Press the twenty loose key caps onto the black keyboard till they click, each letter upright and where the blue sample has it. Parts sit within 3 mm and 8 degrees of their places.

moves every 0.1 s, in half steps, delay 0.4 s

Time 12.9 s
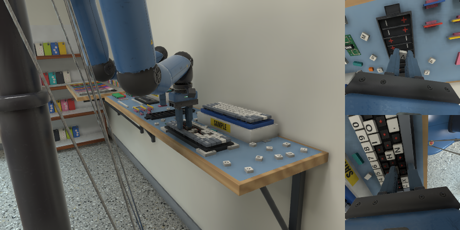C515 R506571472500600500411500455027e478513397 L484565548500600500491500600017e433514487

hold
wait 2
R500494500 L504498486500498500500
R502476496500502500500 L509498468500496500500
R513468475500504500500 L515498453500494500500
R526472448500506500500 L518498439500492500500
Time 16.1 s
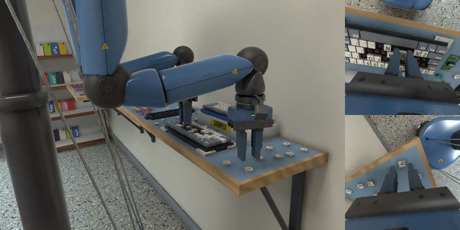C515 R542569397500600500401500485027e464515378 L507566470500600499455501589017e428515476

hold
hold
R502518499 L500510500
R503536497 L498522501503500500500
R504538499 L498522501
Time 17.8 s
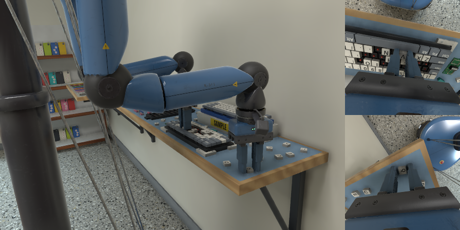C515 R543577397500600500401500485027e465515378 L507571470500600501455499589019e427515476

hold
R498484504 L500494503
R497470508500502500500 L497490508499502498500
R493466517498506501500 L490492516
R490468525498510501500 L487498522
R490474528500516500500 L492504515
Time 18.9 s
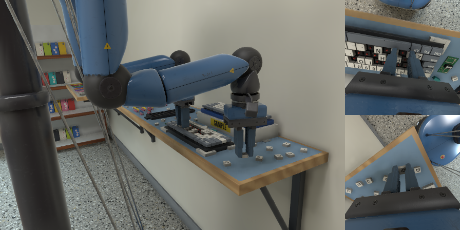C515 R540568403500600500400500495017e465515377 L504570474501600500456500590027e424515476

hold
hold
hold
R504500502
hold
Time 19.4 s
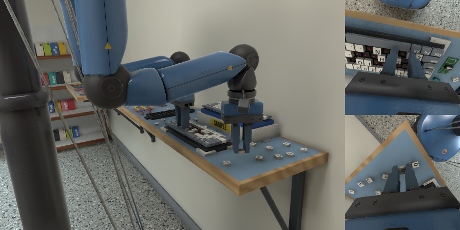C515 R539567405500600500400500503017e465515377 L504571474500600500456500590028e425515476

hold
hold
R496492511500512500500 L500494500
R493484525500526500500 L500478506500504500500
R487486540500538500500 L498468528500520500500
R481492554500548500500 L492472555500538500500
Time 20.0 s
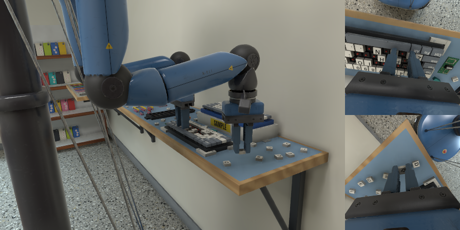C515 R540567405500600500400500503017e465515377 L504571474500600500456500590028e425515476

R474498565500556500500 L488484574500548500500
R471500573500562500500 L487496588500554500500
R471500576500566500500 L486500594500556500500
R472500575503568500500 L488500593500556500500
R473500576503568500500 L488500593503556500500
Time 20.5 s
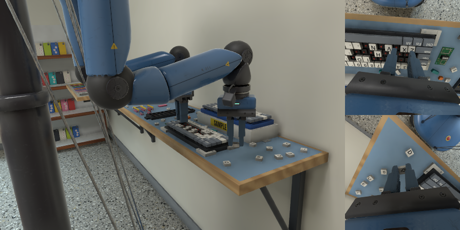C515 R537565413500600500405500531017e466515377 L504565480500600500471500596027e424515476

R472500575501566502500 L486500594503556500500
R472500575500566500500 L486500594500556500500
R471500576500566500500 L488500593500556500500
R472498577501568502500 L486498594503558500500
R473498576503568500500 L486498594503558500500
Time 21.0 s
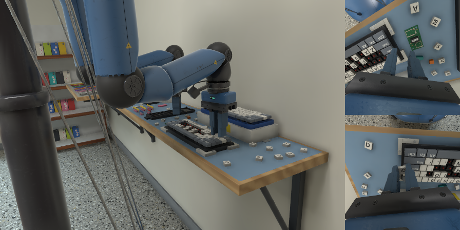C515 R529565434500600500441500580017e471515379 L500565505500600499522501597027e426515477

R473500576502566499500 L488500593503556500500
R472500575500566500500 L488500593503556500500
R471500576501568502500 L486498594500556500500
R471500576501566502500 L486498594500556500500
R472498575500566500500 L488500593503558500500
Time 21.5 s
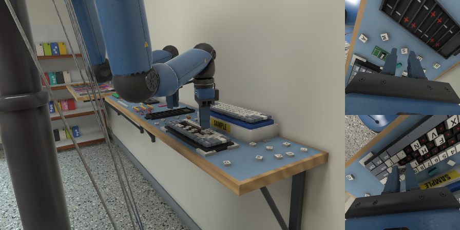C515 R521565455500600500500500600017e477515389 L496565531500600499570501572027e433515483

R472498575502566499500 L488500590503556500500
R475502569503562500500 L488504584500552500500
R477506559501554502500 L489510573500546500500
R484510543500542500500 L494516551502536499500
R491514523502528499500 L495520528503524500500
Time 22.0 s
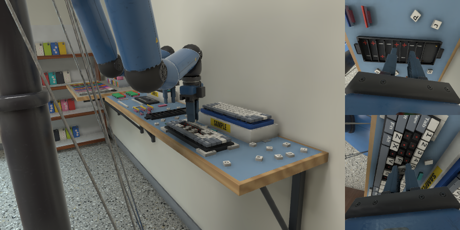C515 R513565476500600499559501581017e482512403 L492565557500600500597500526027e440511496

R495510510503514500500 L498514510501512502500
hold
R502500499500500500500
hold
hold
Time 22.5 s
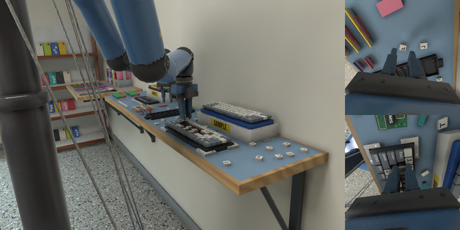C515 R508567490500600500589500546017e483508414 L489569574500600500599500488027e445507508

hold
hold
R499498498
R497498497
hold
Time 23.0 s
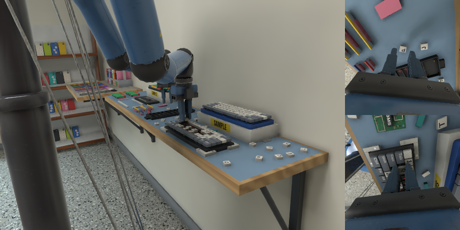C515 R508568490500600500589500545017e483508415 L489569574499600500599501486027e445507508

hold
hold
R498506501 L501518502
R497512503 L501534502
R498514501 L501536502
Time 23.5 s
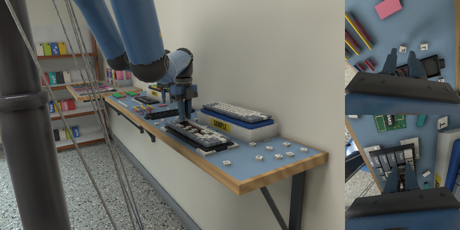C515 R508568490500600500589500545017e483508414 L490569574499600500599501486027e445507508

R500512500 L500528500
L500516500
hold
hold
hold
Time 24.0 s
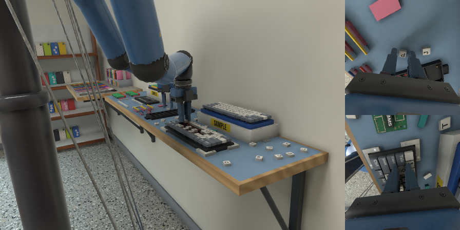C515 R507570491500600500589500545017e483508415 L490576575499600500599501486027e446506509

R500500500500500500510 L500500500500500500487
hold
hold
hold
hold
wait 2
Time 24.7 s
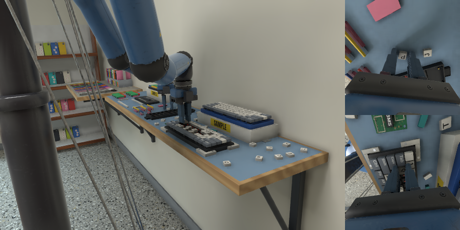C515 R507571491500600500589500545018e483508415 L490577575499600500599501486027e446506509

L500498500500500500496
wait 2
R501496502 L500484494
R507492505 L504468489500498497500
R518492508 L507462475499494498500
R525498510 L510462462500488500500
R518504508 L512470455500480500500
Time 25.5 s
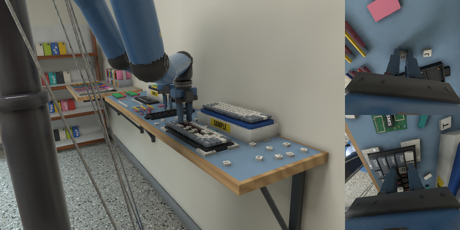C515 R507571491500600500589500545027e483508415 L490576575499600500599501486017e446506509

R505508503 L512480455498476501500
R500512500 L510488462498480501500
R499514498 L507492475500486500500
L502498487
hold
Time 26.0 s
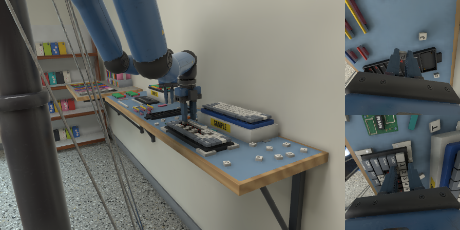C515 R511570493500600500589500545027e485506417 L492567566500600500600500498017e444509503

hold
hold
L501500502
hold
L503500503
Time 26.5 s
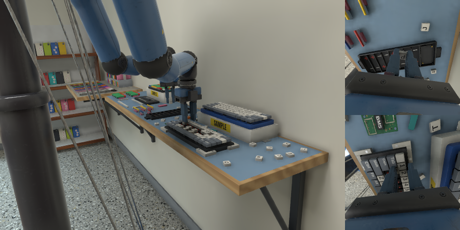C515 R511571493500600500589500545027e485506418 L493566561500600500600500507017e443510499

hold
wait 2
R500492497 L507496481500488500500
R503474492500496500500 L513494457500476500500
R519468467500484500500 L519494433500466500500
R534476436500474500500 L525496412500456500500
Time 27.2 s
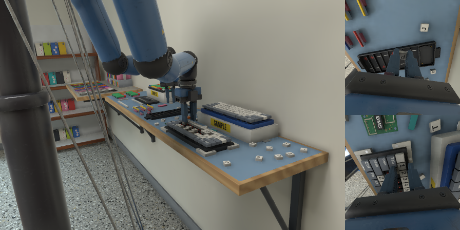C515 R511571493500600500589500545027e485506418 L494566561500600500600500506017e443510500

R547486414500468500500 L529498393500448500500
R554496403500464500500 L532500382499442498500
R557500400500462500500 L534500380499440498500
R558500402499460498500 L535500382497438500500
R556500403499462498500 L535502382497438500500
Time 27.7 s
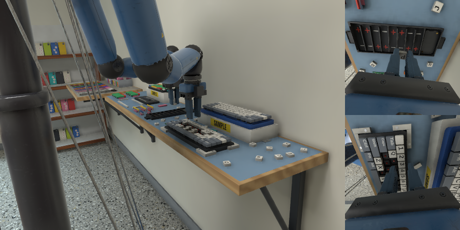C515 R517565483499600500582500557027e485509412 L499565545500600501593500536017e440512492

R556502403500462500500 L535502382497438500500
R558502402500462500500 L534500380499440498500
R561500402499462498500 L534500380500440500500
R563500405499460498500 L534500380497438500500
R566500408499460498500 L537500381497438500500
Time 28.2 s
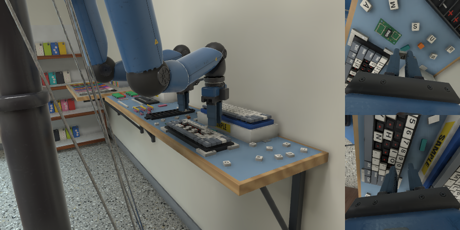C515 R533565456500600500556500583027e483513395 L508565512500600501558500582017e435515481

R573500413499462498500 L537500381499438498500
R575500419499462498500 L535500382499440498500
R575504427499466498500 L532502390497444500500
R568510438497470500500 L529504403497450500500
R551516461497476500500 L522510431500462500500
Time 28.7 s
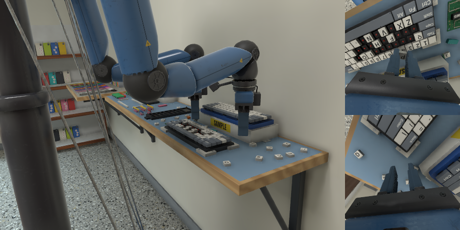C515 R550565430500600501522499598027e483514387 L518565478500600501503499600017e438514477

R533522480499482498500 L516516457500474500500
R513516491 L507512481497486500500
hold
hold
R498498501500500500500
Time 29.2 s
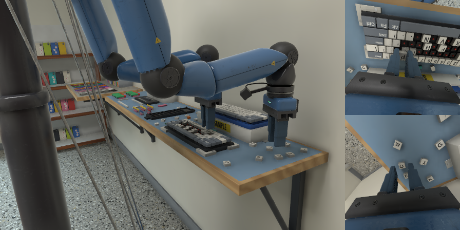C515 R567568413499600500494500600027e492513387 L525567453500600501459499591017e447512471

hold
hold
L500500497
hold
hold
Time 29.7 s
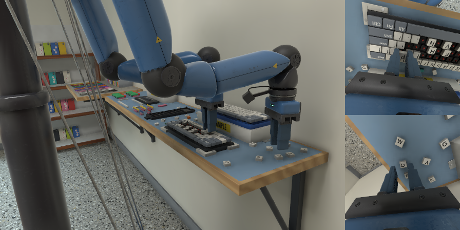C515 R568569413500600500492500600027e493513387 L526568452500600500456500590017e448512470

hold
R500518503 L500506500
R500536503 L503512500502500499500
R500538503 L503514500
R498530501 L502510499
R500516500 L500504500
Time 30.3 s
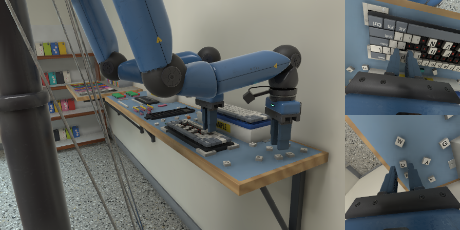C515 R568569413500600500492500600027e493513387 L526568452500600500456500590017e448512470

hold
hold
hold
hold
R498500501500500500487 L500500500500500500510
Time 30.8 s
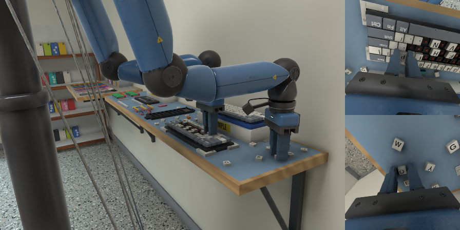C515 R568577413500600500492500600027e493513387 L526571452500600500456500590017e448512470

hold
hold
hold
hold
hold
hold
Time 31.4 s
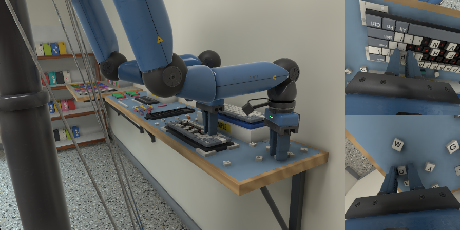C515 R568577414500600500492500600025e493513387 L526571452500600500456500590023e448512470

hold
R497484503 L497494503
R492468507 L494490508
R483462514500494500500 L490492516
R476462521500486500500 L488498523498500501500
R473470526500480500500 L492504518
R474482525500478500500 L497510505
R480490520501480502500 L500512500
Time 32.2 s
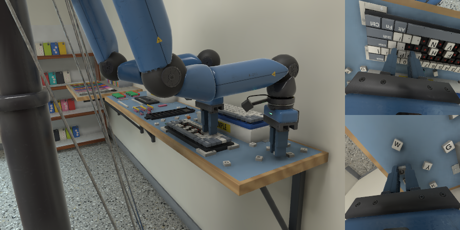C515 R567574414500600500492500600017e492513387 L526570453500600500456500590027e447512470

R488494513501486502500 L502512499
R492498507 L500512500
R498500501500498500500 L500512500500500500500
hold
hold
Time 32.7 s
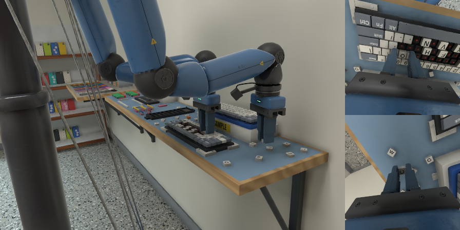C515 R561567420500600500475500597017e488514387 L524571456500600500456500590027e446512472

hold
hold
R504500502
hold
hold
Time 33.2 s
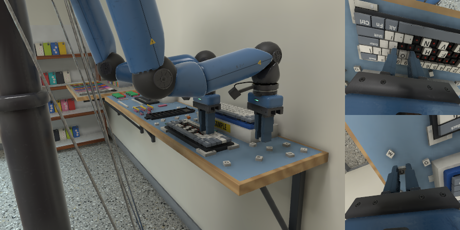C515 R560567421500600500472500596017e488514387 L524571456500600500456500590028e446512472

hold
R491494511500490500500 L498490501500496500500
R479490521500476500500 L496470511500490500500
R463492537500464500500 L489466542500476500500
R448496550498456501500 L475478578500462500500
R438496559500448500500 L465490602500450500500
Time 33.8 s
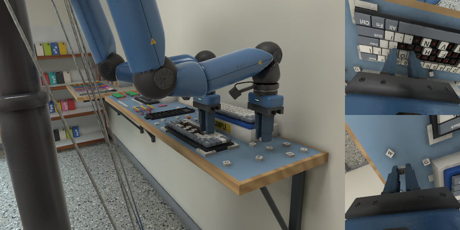C515 R560566422500600500471500596017e488514387 L524570456500600500455500589027e446512472

R432498565500442500500 L461498614500444500500
R432500568500438500500 L462500618500442500500
R433500566501438502500 L465500621501442502500
R433500566501440502500 L470500621501442502500
R433500566501440502500 L479500622503442500500
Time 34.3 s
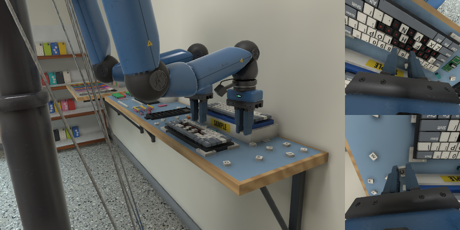C515 R547565434500600500435501576017e483514388 L518565474500600500428500570027e440514475

R432500568501440502500 L491500624503442500500
R432500568501440502500 L507500624502442499500
R432500568500438500500 L527500622502442499500
R434500568500440500500 L544500618501442502500
R439502561501446502500 L557502602501446502500
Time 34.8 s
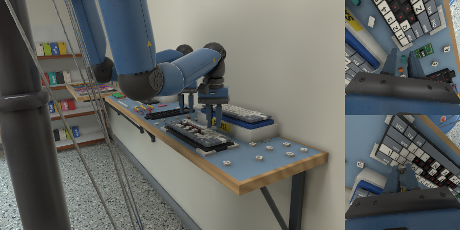C515 R528565453500600500404501527017e479515389 L510565508500600499402500521027e435515480

R448506553501452502500 L560506581503454500500
R461512537501462502500 L547516554503464500500
R474516522501474502500 L532522531502474499500
R488512508500486500500 L515514511
L504502502502496499500
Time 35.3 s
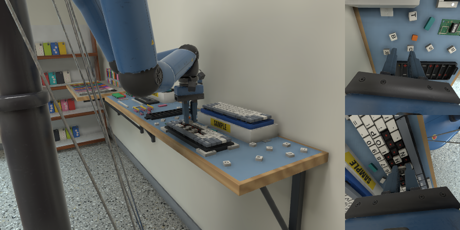C515 R510565471501600500404501471017e479514396 L519566538500600499405499468027e451509494

R500498500
hold
hold
hold
hold
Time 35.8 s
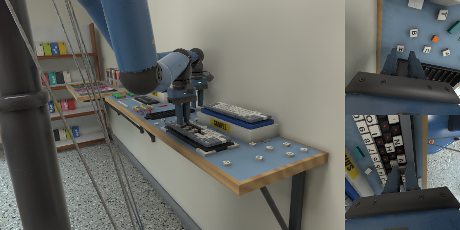C515 R505568475500600500411500455017e478513400 L525569544500600500412500453027e459505500

R497498500
hold
hold
R500500500
hold
R502504499 L503510500
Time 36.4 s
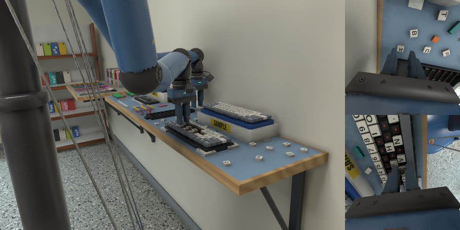C515 R505568475500600500410500456017e478513400 L525569544500600500412500453027e459505500

R500510494 L508528501
R502514493 L510536502
R502512496 L504532502
R499508498 L500522500
hold
L500500500
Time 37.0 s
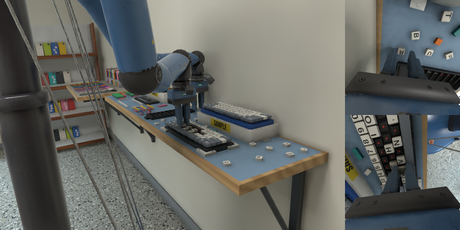C515 R505569474500600500410500456017e478513399 L526573544500600500411500453027e460504500

hold
hold
hold
R500500500501500502510 L500500500500502500487
hold
R500500500500500500500 L500500500500500500500
